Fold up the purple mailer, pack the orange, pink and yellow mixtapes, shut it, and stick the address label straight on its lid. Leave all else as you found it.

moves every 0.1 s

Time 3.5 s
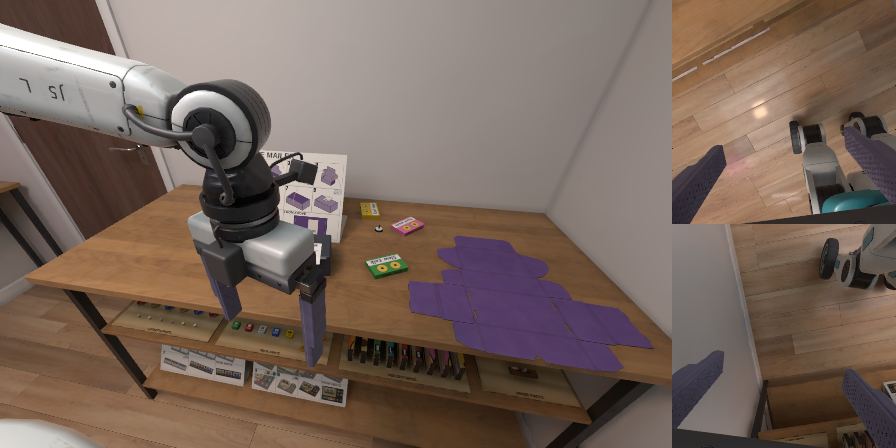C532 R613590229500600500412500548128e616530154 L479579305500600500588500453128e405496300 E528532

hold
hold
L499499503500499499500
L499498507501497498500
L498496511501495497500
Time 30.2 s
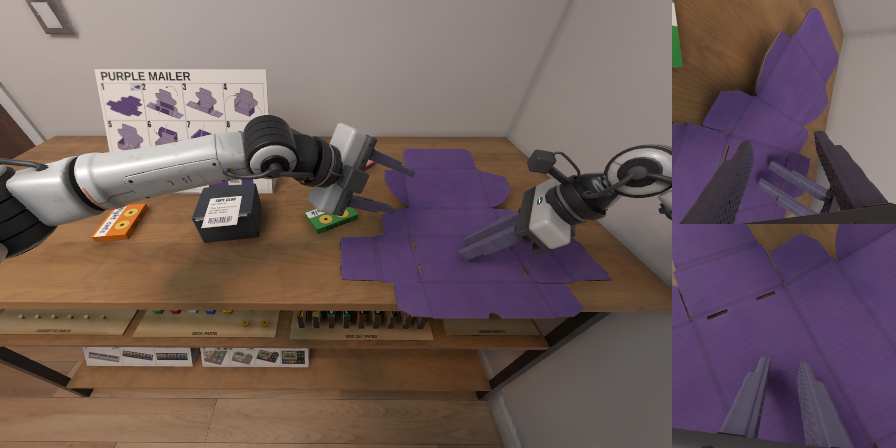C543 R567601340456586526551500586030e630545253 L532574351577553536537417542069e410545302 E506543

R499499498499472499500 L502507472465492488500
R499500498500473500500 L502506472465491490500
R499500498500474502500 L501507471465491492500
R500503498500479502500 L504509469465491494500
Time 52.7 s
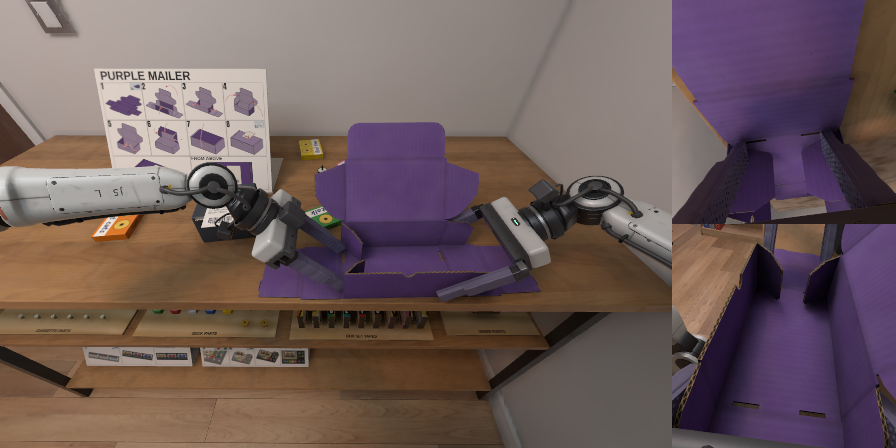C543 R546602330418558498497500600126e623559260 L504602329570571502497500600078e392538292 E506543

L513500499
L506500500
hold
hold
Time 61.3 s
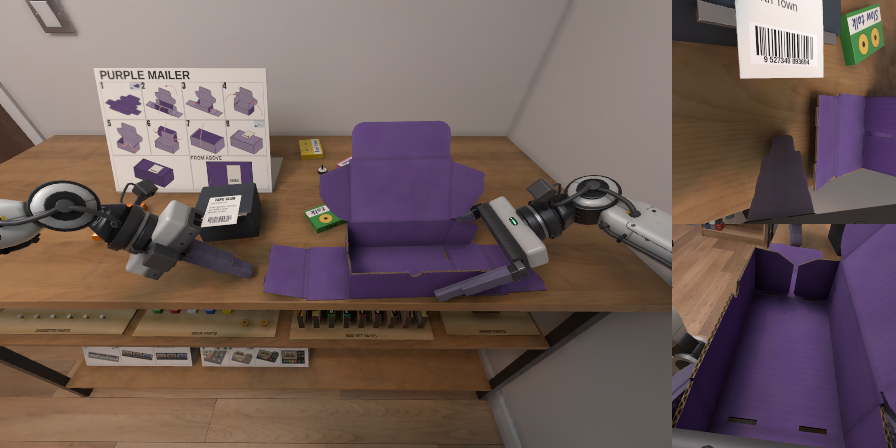C543 R544602329418557497497500600125e623559260 L459603327565574518571433520000e368540258 E506543

hold
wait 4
L513501500
L526501500
L532500500
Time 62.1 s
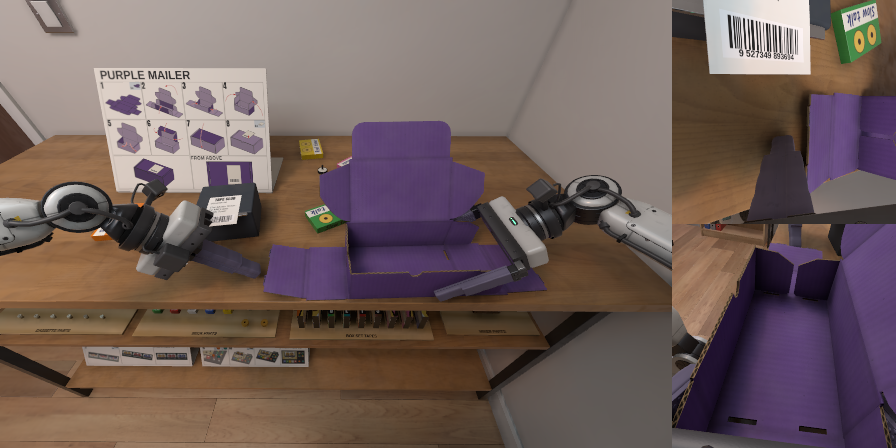C543 R545602329418558497497500600125e623559260 L463603327565574518571433520000e369540262 E506543

L531498500
L528492501
L527486501500500500518e510494519
L528487501e511492521
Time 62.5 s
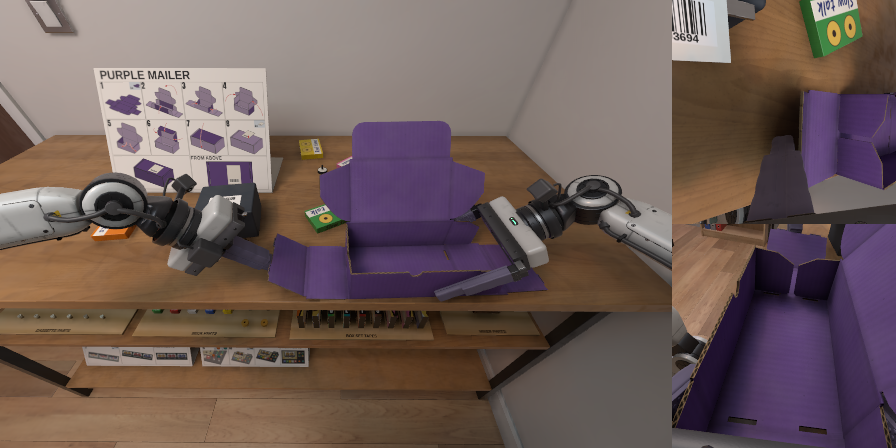C543 R545602329418557497497500600125e623559260 L477600327564574518572433520000e374539271 E506543

L528491500500500500540
L527485498501503498540
L524479498501506497533
L522481501501510496500
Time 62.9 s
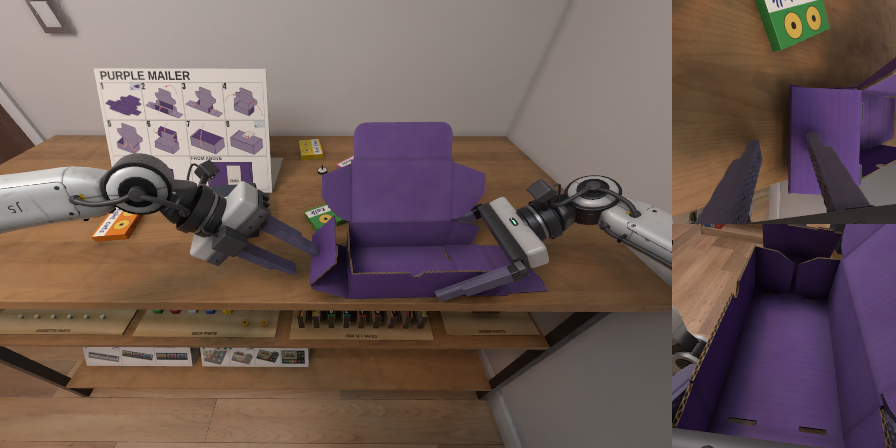C543 R545602329419558498497500600125e623559260 L488593327566573515572432517053e379537278 E506543

L526486503501514496500
L529492503500513498500
L531496502500509499494
L531501501500505500500e523498521
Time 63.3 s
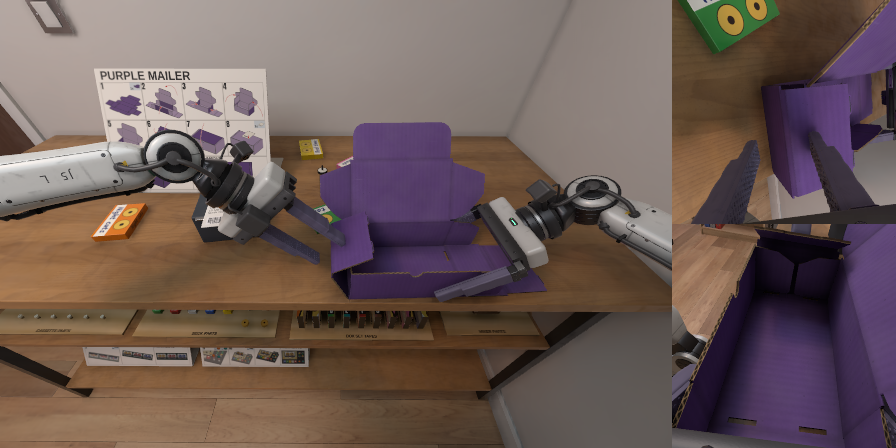C543 R545602329419558497497500600125e623559260 L500588328571571503571429504054e387538288 E506543

L529504501500502500500e521498518
L517505501e514499511
hold
hold
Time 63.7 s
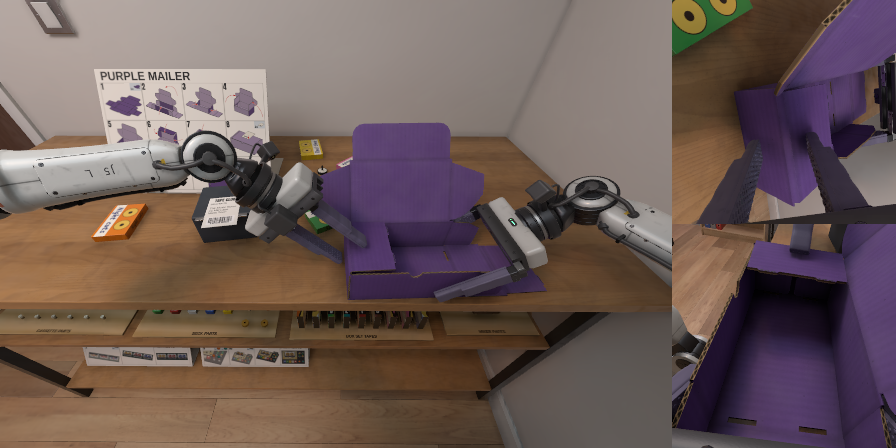C543 R545603329419558497497500600125e623559260 L508589328571570502570429502048e393538293 E506543

L499502500
hold
hold
L504503500500500512492
L508505500499500523500
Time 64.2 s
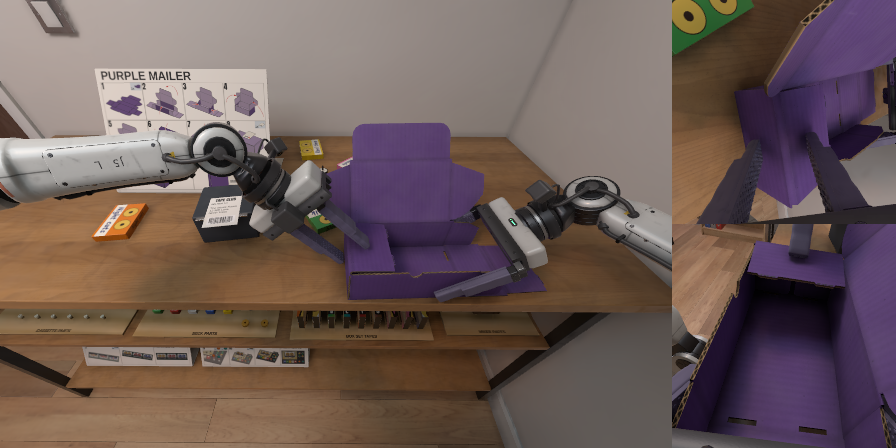C543 R545603329419558497497500600125e623559260 L510590328563578501578437502048e397535295 E506543

L508508501499500528500
L503511501500500529500
L500514501500500528490e558472515
L500515502500500526490
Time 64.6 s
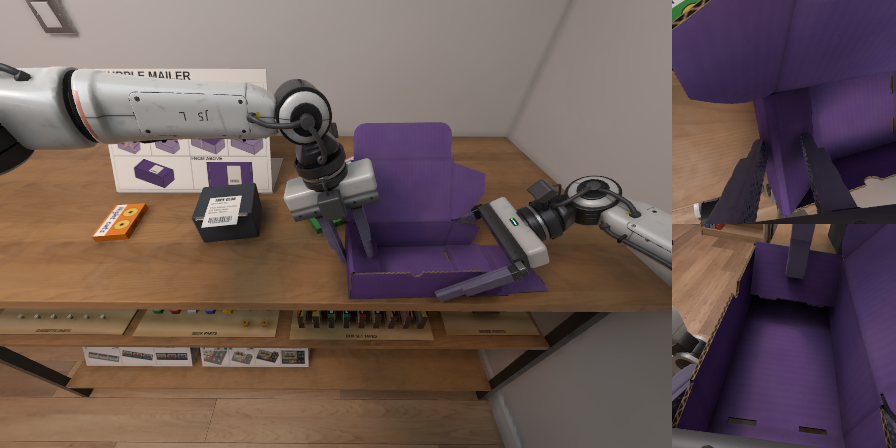C543 R545602330419558498497500600125e623559260 L510593329524597500597476503033e420521304 E506543

L500514502500500522500
L500514502500500517497
L495517501500500511500
L492519501500500505500
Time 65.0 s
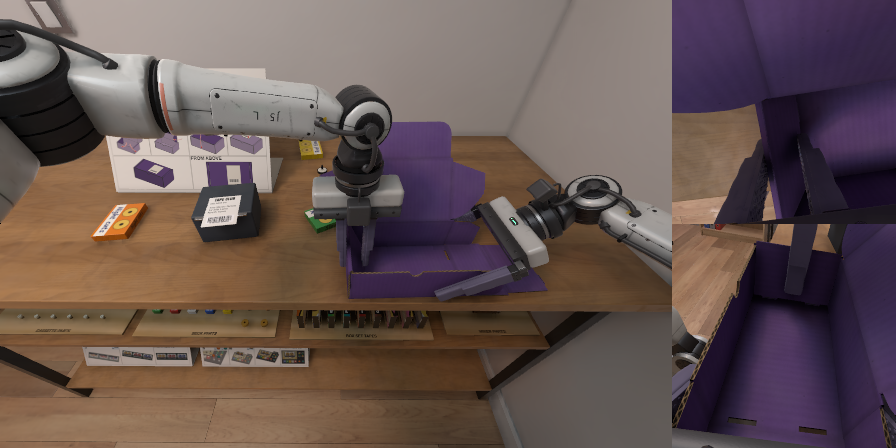C543 R544602329418558497497500600125e623559260 L509599329501600500600499502029e437518306 E506543

L493513501500500502500
hold
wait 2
R500500500
L499500500501500500471
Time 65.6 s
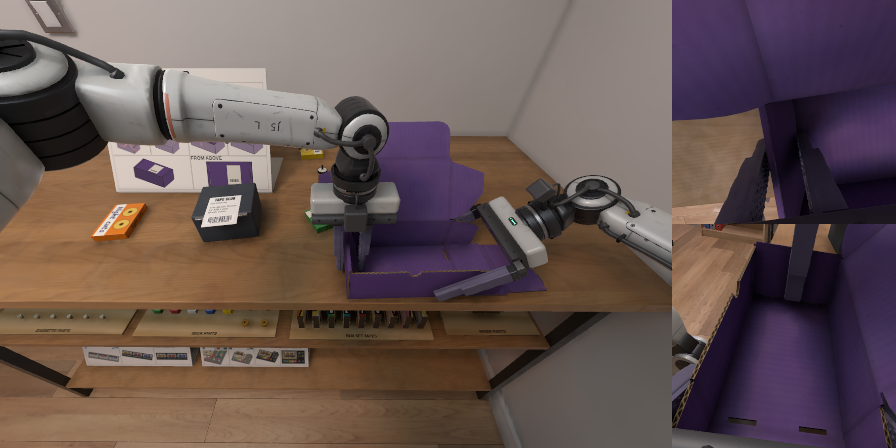C543 R544602329418558497497500600125e623559260 L508601329500600500600500502029e437519306 E506543

hold
hold
hold
hold
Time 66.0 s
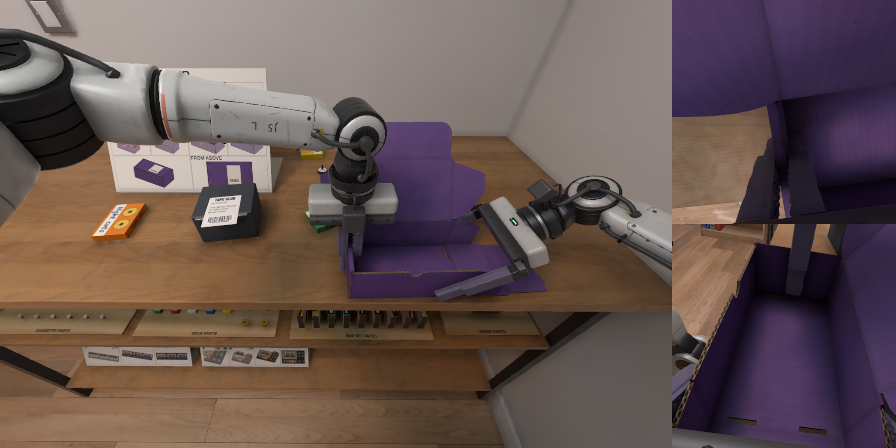C543 R545602329418558498497500600125e623559260 L507601329500600500600500503008e437519306 E506543

hold
hold
R498500500500500500510
hold
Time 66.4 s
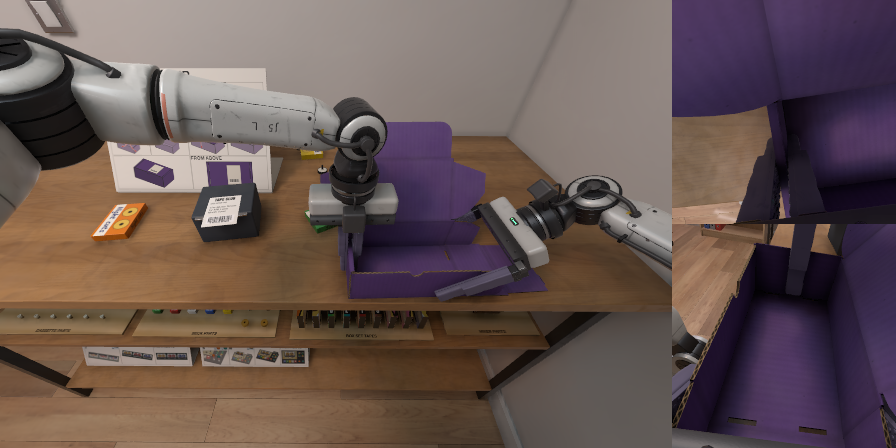C543 R545602329418558498497500600125e623559260 L507601329500600500600500503008e437519306 E506543

R502497500
R514489500
R530483500
R545481499
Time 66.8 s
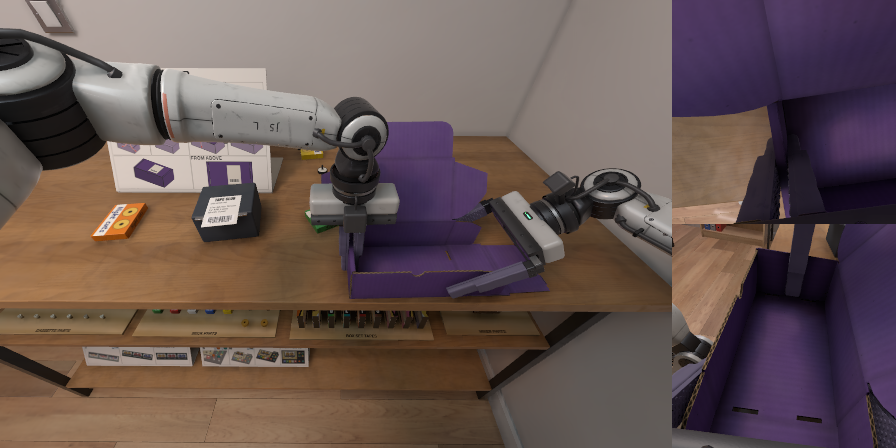C543 R551598329418558498497500600128e625557258 L507601329500600500600500502008e437519306 E506543

R554482497
R558482496
R551480489500502499460
R531473473499507497460
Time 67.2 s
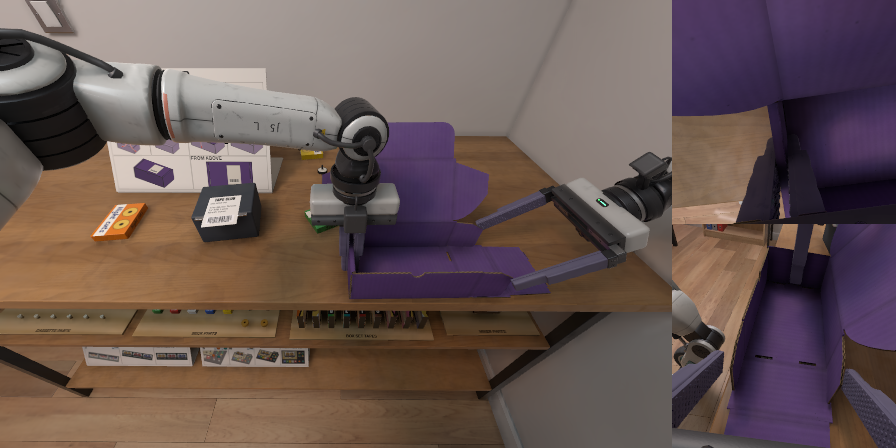C543 R574590327418558499499500600128e629553252 L507601329500600500600500502008e437519306 E506543

R507469462498512495460
R483472464497517494460
R465479474497519494460
R450489488497520495460
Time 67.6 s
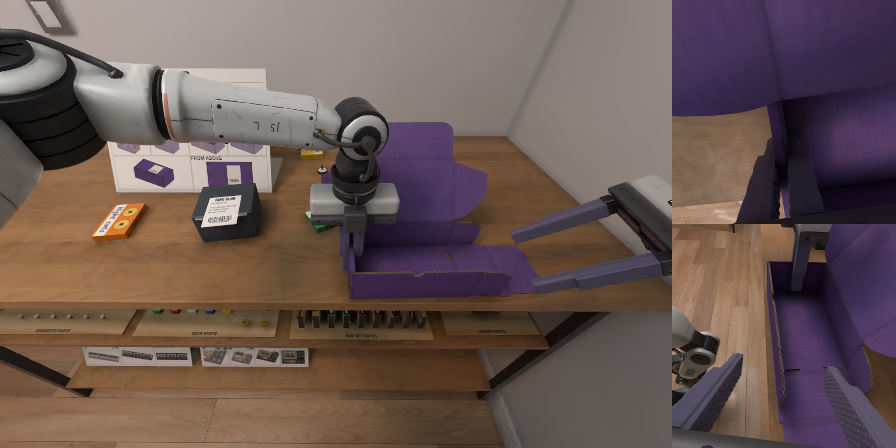C543 R570578313426565516522502597088e637543230 L507601329500600500600500503008e437519306 E506543

R442496499498520496460
R440498502499519497460
R441498502499519498460e496500526
R443497502500519498460
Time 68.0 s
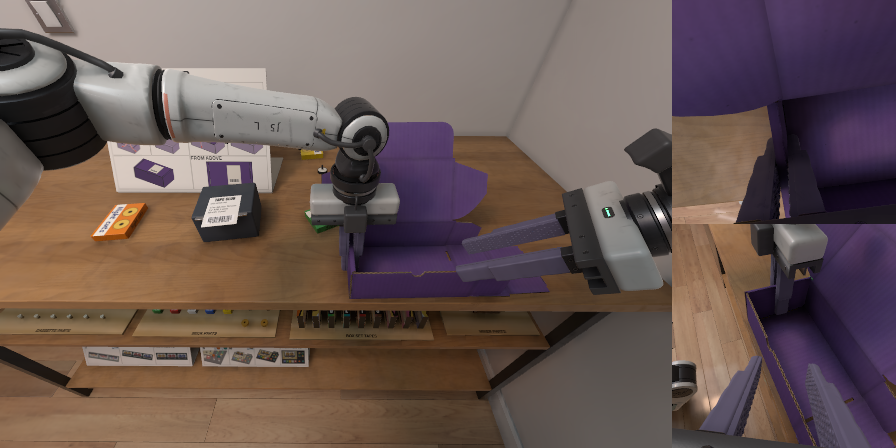C543 R548577313436570532547502588048e636543234 L507601329500600500600500502008e437519306 E506543

R445497502501518499460
R445499504501517500469
R445501506501517500500
R449505511501512500500
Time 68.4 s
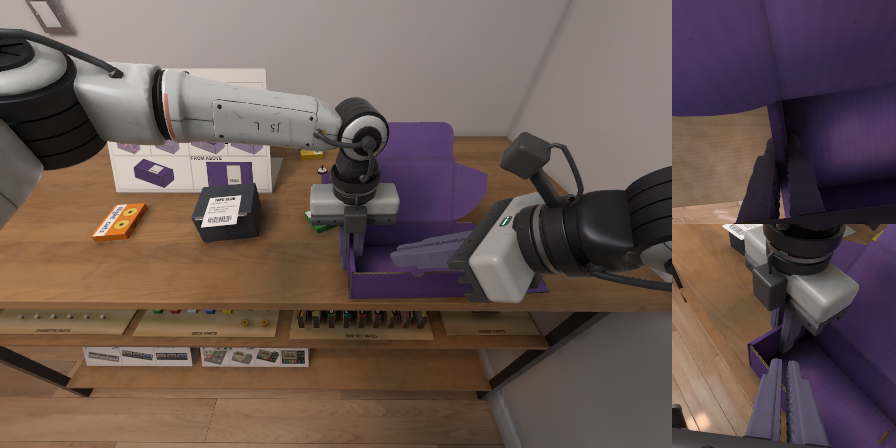C543 R524577314449571548569500573006e625545261 L507601329500600500600500502008e437519306 E506543

R455512516501506501500
R472511512
R490505505
R500501501500500500500
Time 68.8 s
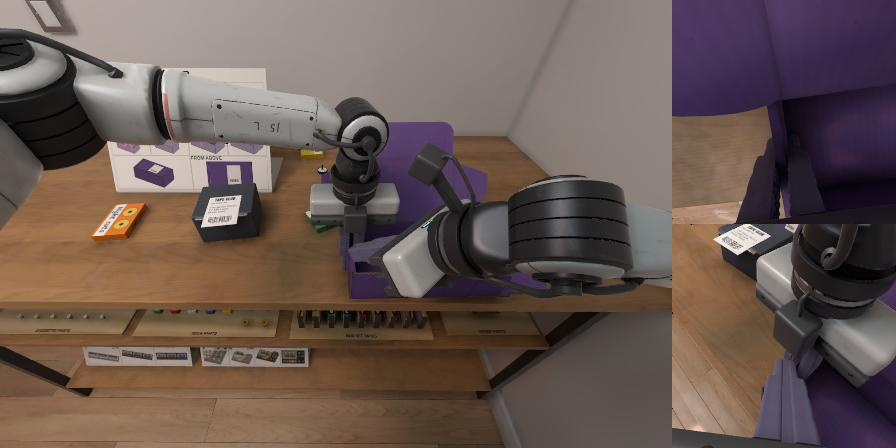C543 R508580319453571553575500566000e613548275 L507601329500600500600500502008e437519306 E506543

hold
hold
hold
R498507501e501501500 L500502500500500500504
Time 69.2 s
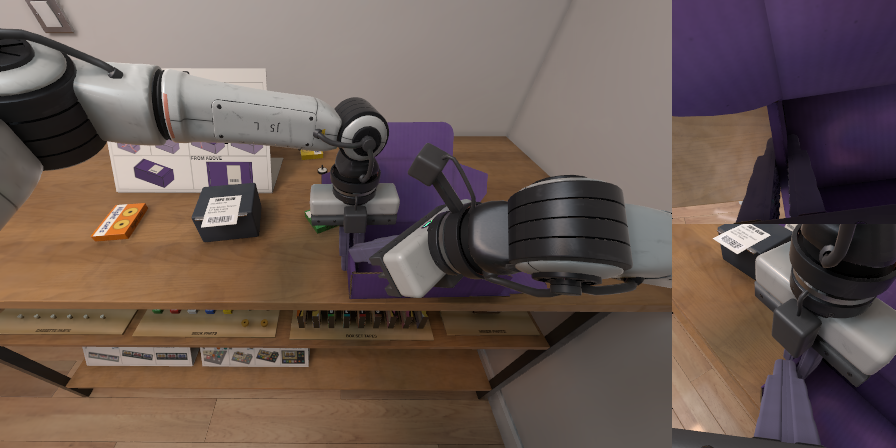C543 R509580319453571553575500566000e613548275 L507601329500600500600500502008e437519306 E506543

R497514503 L500504500
R498515502 L500506500
R500514501 L500509500
R501517500 L500511500
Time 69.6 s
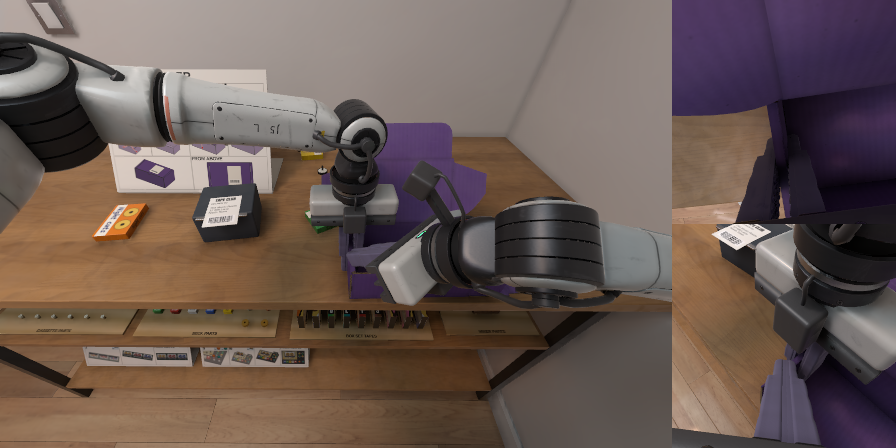C543 R508584320452569554575499566000e613551275 L507602330500600501600500502009e437520307 E506543

R502521500 L500512500500500500504
R502521500 L500512500499500500504
hold
hold
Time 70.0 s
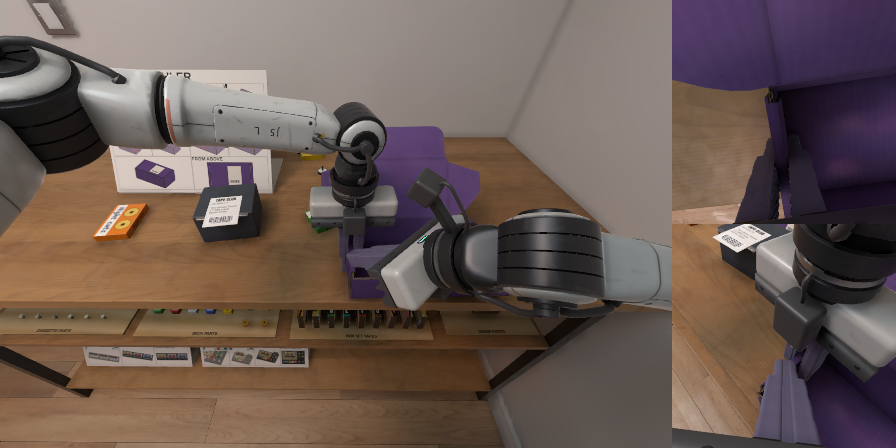C543 R508585320451567556575499567000e614552274 L507602330500600501600500502009e437520307 E506543

hold
hold
R502524501 L500512500
R502527501 L500514500
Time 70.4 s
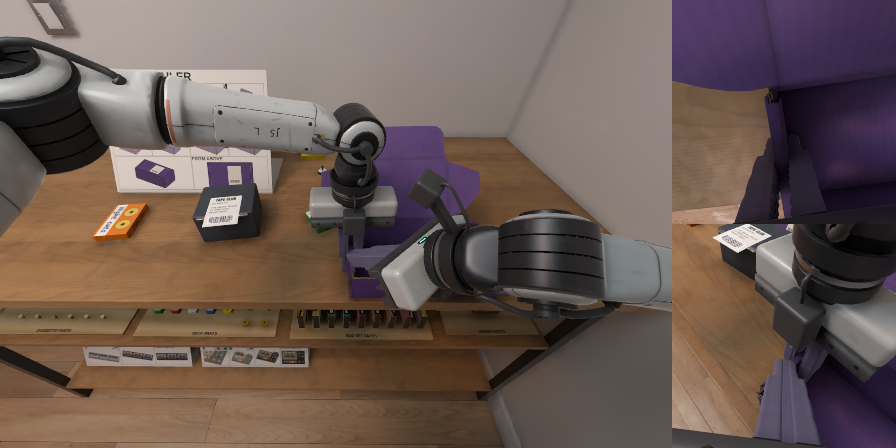C543 R508585321451567556574499567000e615552274 L507603330501600501600499502009e437520308 E506543

L500514500
R503527501
hold
hold
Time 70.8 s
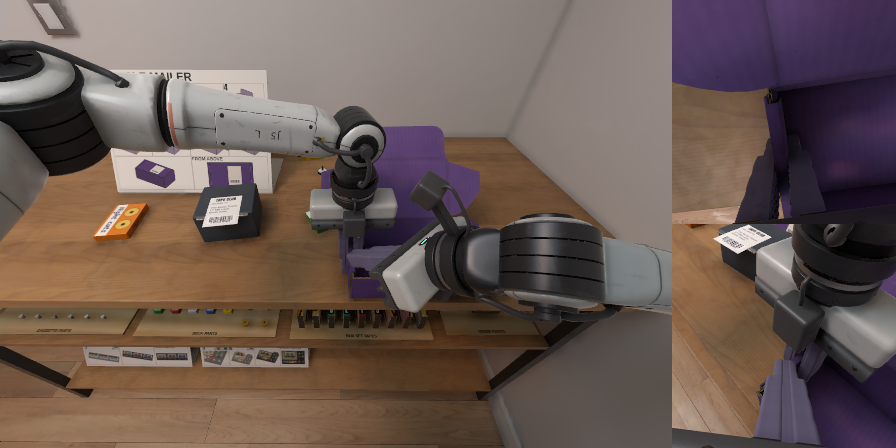C543 R508585321450566556574499567000e615553274 L507604330500600501600500502009e437521308 E506543

hold
hold
hold
R503529501
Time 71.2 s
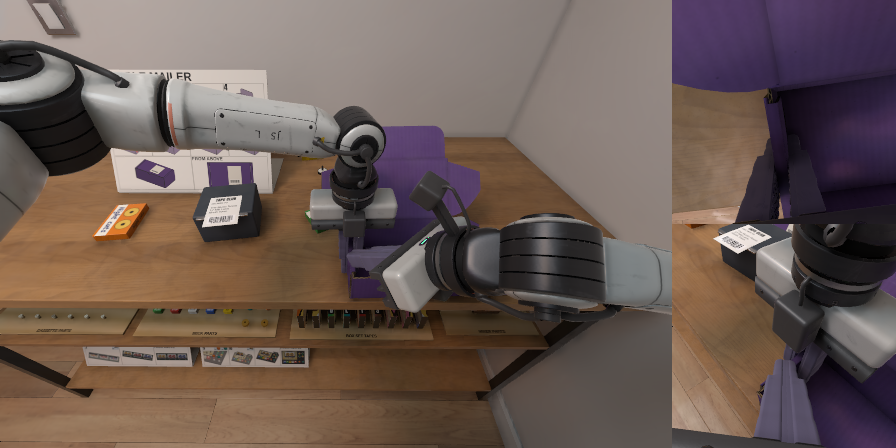C543 R508585321450566556574499567000e615553273 L507604330500600501600500502009e437521308 E506543

R503531501
hold
R503531501
hold
